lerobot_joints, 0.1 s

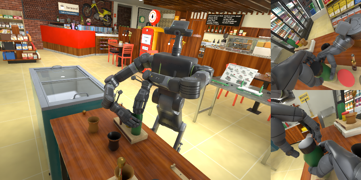R joints 40 39 -57 91 118 -64 -11, 345 -44 142, -70 50 -51, 57 82 1, 58, tips 16 12 124, 22 83 126, 4 86 125, -12 84 122, -28 81 109. L joints 90 5 -98 117 55 -104 124, 349 -48 213, 1 -1 -100, -97 -23 0, 61, tips 15 -9 124, 21 -84 125, 4 -85 125, -13 -85 121, -28 -87 109. Torso joints 369. Base. Camera 1091 396 703, -78 -50 -38, -57 81 10
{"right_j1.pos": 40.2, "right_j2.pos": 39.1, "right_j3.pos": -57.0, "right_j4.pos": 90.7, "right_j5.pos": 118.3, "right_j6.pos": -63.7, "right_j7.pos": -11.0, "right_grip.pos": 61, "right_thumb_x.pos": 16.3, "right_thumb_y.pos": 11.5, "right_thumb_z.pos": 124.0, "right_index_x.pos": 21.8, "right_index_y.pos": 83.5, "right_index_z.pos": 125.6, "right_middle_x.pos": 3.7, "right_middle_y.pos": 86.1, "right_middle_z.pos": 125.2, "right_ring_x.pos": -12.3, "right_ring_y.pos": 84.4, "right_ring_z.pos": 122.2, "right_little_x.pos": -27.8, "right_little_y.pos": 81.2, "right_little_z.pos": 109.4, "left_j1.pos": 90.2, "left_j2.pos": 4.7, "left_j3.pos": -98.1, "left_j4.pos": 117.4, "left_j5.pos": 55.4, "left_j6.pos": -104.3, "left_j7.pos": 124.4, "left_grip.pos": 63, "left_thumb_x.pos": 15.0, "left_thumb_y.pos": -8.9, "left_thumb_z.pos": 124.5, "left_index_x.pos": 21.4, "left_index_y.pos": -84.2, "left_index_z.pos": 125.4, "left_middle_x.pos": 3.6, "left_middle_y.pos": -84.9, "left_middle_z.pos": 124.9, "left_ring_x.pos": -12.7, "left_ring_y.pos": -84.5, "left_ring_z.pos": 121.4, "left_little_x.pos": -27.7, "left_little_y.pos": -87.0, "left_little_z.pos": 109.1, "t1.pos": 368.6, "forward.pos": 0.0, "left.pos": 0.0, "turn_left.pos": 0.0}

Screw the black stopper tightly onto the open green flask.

{"right_j1.pos": 40.1, "right_j2.pos": 39.0, "right_j3.pos": -57.0, "right_j4.pos": 90.5, "right_j5.pos": 118.3, "right_j6.pos": -63.7, "right_j7.pos": -11.1, "right_grip.pos": 45, "right_thumb_x.pos": 17.2, "right_thumb_y.pos": 47.6, "right_thumb_z.pos": 114.5, "right_index_x.pos": 20.7, "right_index_y.pos": 64.0, "right_index_z.pos": 123.3, "right_middle_x.pos": 5.2, "right_middle_y.pos": 73.6, "right_middle_z.pos": 123.9, "right_ring_x.pos": -12.7, "right_ring_y.pos": 79.0, "right_ring_z.pos": 121.7, "right_little_x.pos": -27.7, "right_little_y.pos": 81.1, "right_little_z.pos": 109.4, "left_j1.pos": 91.7, "left_j2.pos": -3.1, "left_j3.pos": -99.1, "left_j4.pos": 106.1, "left_j5.pos": 69.1, "left_j6.pos": -113.1, "left_j7.pos": 147.4, "left_grip.pos": 63, "left_thumb_x.pos": 15.3, "left_thumb_y.pos": -8.4, "left_thumb_z.pos": 124.4, "left_index_x.pos": 21.4, "left_index_y.pos": -84.6, "left_index_z.pos": 125.4, "left_middle_x.pos": 3.6, "left_middle_y.pos": -84.9, "left_middle_z.pos": 124.9, "left_ring_x.pos": -12.7, "left_ring_y.pos": -84.7, "left_ring_z.pos": 121.4, "left_little_x.pos": -27.8, "left_little_y.pos": -86.5, "left_little_z.pos": 108.9, "t1.pos": 370.4, "forward.pos": 0.0, "left.pos": 0.1, "turn_left.pos": 0.0}
